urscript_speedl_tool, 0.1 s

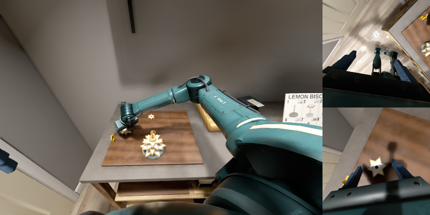R -206 470 437, -32 87 38, 78 1 62, 84. L -358 222 72, 0 100 0, 84 0 54, 110. Base. Head -32 36. Camera 513, 0 59 81, 100 0 0

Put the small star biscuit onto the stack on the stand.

speedl(in_tool([-0.012, 0.000, 0.022, 0.00, 0.00, 0.00]), a=5) # right
rq_move(60) # right
speedl(in_tool([0.000, 0.000, 0.000, 0.00, 0.00, 0.00]), a=5) # left
rq_move(0) # left
set_base([0.000, 0.000, 0.00])
set_head([0.00, 0.00])
